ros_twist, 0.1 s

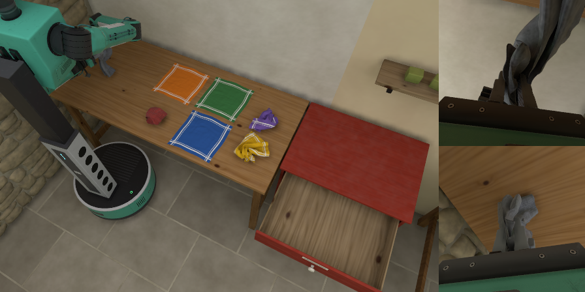R 551 105 983, -1 15 -99, -36 -92 -14, 8. L 505 111 983, 93 -35 -7, 35 94 -4, 20. Base. Camera -707 -1181 2385, 48 20 -85, 33 -94 -4

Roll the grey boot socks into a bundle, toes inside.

right_twist: {linear: {x: 0.000, y: 0.000, z: 0.000}, angular: {x: 0.00, y: 0.00, z: 0.00}}
right_gripper: {position: 0.007}
left_twist: {linear: {x: -0.009, y: 0.003, z: -0.048}, angular: {x: 0.12, y: 0.01, z: 0.02}}
left_gripper: {position: 0.020}
cmd_vel: {linear: {x: 0.000, y: 0.000}, angular: {z: 0.00}}
